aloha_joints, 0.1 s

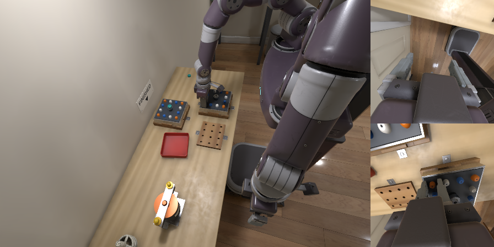R joints -27 45 28 92 0 14 29, 396 -14 73, 1 0 -100, -3 -100 0, 26. L joints 75 7 27 120 0 26 -75, 137 471 244, 0 1 -100, 0 -100 -1, 94. Torso joints 801. Base. Camera 226 624 800, 26 -54 -80, -95 -27 -12
[1.304, 0.116, 0.472, 2.088, -0.004, 0.451, -1.301, 1.00, -0.477, 0.785, 0.489, 1.611, -0.002, 0.249, 0.505, 0.28, 0.801, 0.000, 0.000, 0.000]

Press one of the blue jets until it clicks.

[1.304, 0.116, 0.472, 2.088, -0.004, 0.451, -1.301, 1.00, -0.477, 0.764, 0.488, 1.626, -0.002, 0.257, 0.504, 0.28, 0.801, 0.000, 0.000, 0.000]
